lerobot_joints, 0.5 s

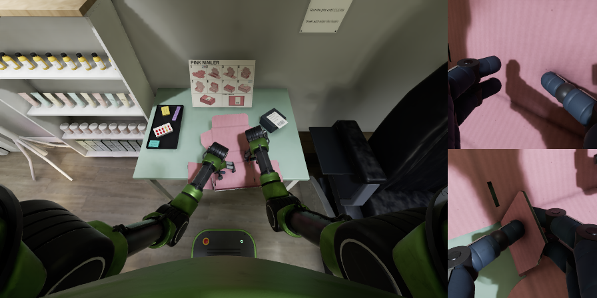R joints -10 13 77 -24 -95 -78, 539 -147 60, 2 27 -96, 5 96 27, 0, tips 0 -6 143, 12 11 146, -12 6 146. L joints -27 9 76 -9 -92 -55, 479 -21 31, 8 -48 -87, -12 87 -48, 37, tips 0 27 145, 12 -28 146, -12 -28 146. Torso joints 747. Base. Head 0 60. Camera 99 -2 936, 50 0 -87, 0 -100 0
{"right_j1.pos": -10.2, "right_j2.pos": 13.2, "right_j3.pos": 76.7, "right_j4.pos": -23.6, "right_j5.pos": -95.1, "right_j6.pos": -78.0, "right_grip.pos": 0, "right_thumb_x.pos": 0.0, "right_thumb_y.pos": -6.4, "right_thumb_z.pos": 142.5, "right_index_x.pos": 11.5, "right_index_y.pos": 10.9, "right_index_z.pos": 146.1, "right_middle_x.pos": -11.5, "right_middle_y.pos": 6.5, "right_middle_z.pos": 145.8, "left_j1.pos": -26.6, "left_j2.pos": 9.2, "left_j3.pos": 76.3, "left_j4.pos": -9.1, "left_j5.pos": -91.5, "left_j6.pos": -54.7, "left_grip.pos": 30, "left_thumb_x.pos": 0.0, "left_thumb_y.pos": 26.6, "left_thumb_z.pos": 144.7, "left_index_x.pos": 11.5, "left_index_y.pos": -28.1, "left_index_z.pos": 146.5, "left_middle_x.pos": -11.5, "left_middle_y.pos": -27.6, "left_middle_z.pos": 146.5, "t1.pos": 746.9, "forward.pos": 0.0, "left.pos": 0.0, "turn_left.pos": 0.0, "pan.pos": 0.1, "tilt.pos": 60.0}

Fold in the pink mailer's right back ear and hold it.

{"right_j1.pos": -15.2, "right_j2.pos": -0.4, "right_j3.pos": 88.6, "right_j4.pos": -26.5, "right_j5.pos": -86.6, "right_j6.pos": -54.5, "right_grip.pos": 0, "right_thumb_x.pos": 0.0, "right_thumb_y.pos": 19.9, "right_thumb_z.pos": 127.0, "right_index_x.pos": 11.5, "right_index_y.pos": -13.0, "right_index_z.pos": 132.8, "right_middle_x.pos": -11.5, "right_middle_y.pos": -16.0, "right_middle_z.pos": 133.5, "left_j1.pos": -26.4, "left_j2.pos": 9.0, "left_j3.pos": 76.7, "left_j4.pos": -8.4, "left_j5.pos": -91.3, "left_j6.pos": -55.0, "left_grip.pos": 42, "left_thumb_x.pos": 0.0, "left_thumb_y.pos": 42.0, "left_thumb_z.pos": 147.5, "left_index_x.pos": 11.5, "left_index_y.pos": -29.0, "left_index_z.pos": 147.0, "left_middle_x.pos": -11.5, "left_middle_y.pos": -27.9, "left_middle_z.pos": 146.5, "t1.pos": 746.1, "forward.pos": -0.1, "left.pos": 0.0, "turn_left.pos": 0.0, "pan.pos": 0.1, "tilt.pos": 60.0}
